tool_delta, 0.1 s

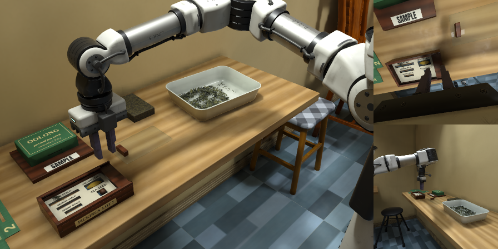R -189 490 614, 0 100 0, 73 1 68, 24. Base. Camera 1375, 0 57 82, 100 1 0

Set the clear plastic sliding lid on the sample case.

R538543500500500500500 B500500500
